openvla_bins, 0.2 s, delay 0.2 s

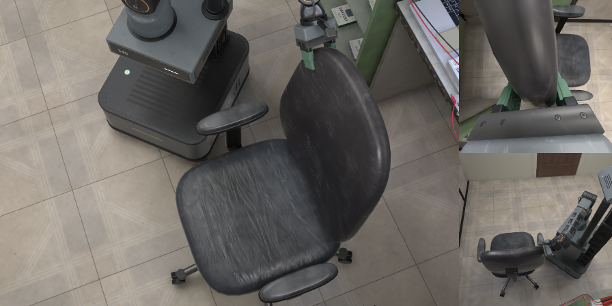R 238 -244 1641, 21 88 43, -88 37 -30, 55. Camera 2383, -2 -36 -93

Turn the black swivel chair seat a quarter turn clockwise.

108 121 132 127 121 111 121
